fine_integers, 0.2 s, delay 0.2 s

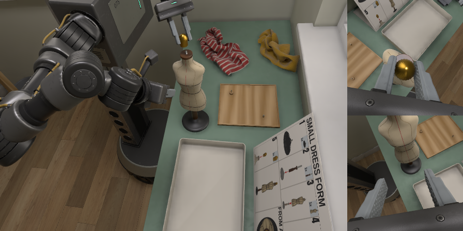R 384 -327 1204, 5 66 -75, 100 -9 -1, 59. L 390 -129 1230, 39 -48 -79, -77 -63 0, 28. Camera 657 -746 1745, -31 51 -80, 93 33 -14
38425,-32653,120433,-18876,-17157,-7065,5887,38999,-12896,123033,24684,-11686,8536,2781

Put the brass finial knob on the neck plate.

38418,-32658,120434,-18874,-17158,-7066,5938,39666,-13752,122884,24678,-11675,8549,0
